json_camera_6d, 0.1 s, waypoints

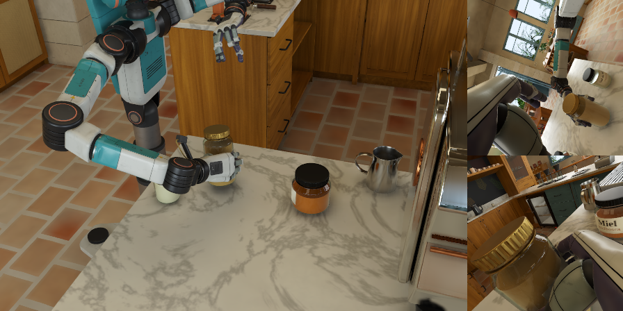R -38 6 1411, -5 -11 99, 100 -7 4, 77, tips 12 2 123, 21 95 121, 4 91 124, -13 92 120, -28 87 105. L -9 -290 1482, 26 97 2, 56 -16 81, 87, tips 15 4 122, 24 -98 121, 6 -99 123, -9 -31 78, -18 -32 70. Camera 909, -4 -82 -58
{"right": {"position": [-0.038, 0.006, 1.411], "rotation": [-0.062, -0.992, -0.111, 0.997, -0.067, 0.040], "gripper": 0.077, "thumb": [0.012, 0.002, 0.123], "index": [0.021, 0.095, 0.121], "middle": [0.004, 0.091, 0.124], "ring": [-0.013, 0.092, 0.120], "little": [-0.028, 0.087, 0.105]}, "left": {"position": [-0.009, -0.290, 1.482], "rotation": [-0.787, 0.198, 0.584, 0.561, -0.163, 0.811], "gripper": 0.087, "thumb": [0.015, 0.004, 0.122], "index": [0.024, -0.098, 0.121], "middle": [0.006, -0.099, 0.123], "ring": [-0.009, -0.031, 0.078], "little": [-0.018, -0.032, 0.070]}}

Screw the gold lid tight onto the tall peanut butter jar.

{"right": {"position": [-0.043, 0.036, 1.367], "rotation": [0.035, -0.992, -0.121, 0.985, 0.055, -0.161], "gripper": 0.062, "thumb": [0.021, 0.046, 0.112], "index": [0.021, 0.071, 0.123], "middle": [0.004, 0.078, 0.123], "ring": [-0.013, 0.088, 0.120], "little": [-0.027, 0.088, 0.105]}, "left": {"position": [-0.006, -0.318, 1.493], "rotation": [-0.875, 0.301, 0.378, 0.392, -0.017, 0.920], "gripper": 0.088, "thumb": [0.016, 0.005, 0.122], "index": [0.024, -0.098, 0.122], "middle": [0.006, -0.100, 0.122], "ring": [-0.009, -0.031, 0.078], "little": [-0.018, -0.032, 0.070]}}
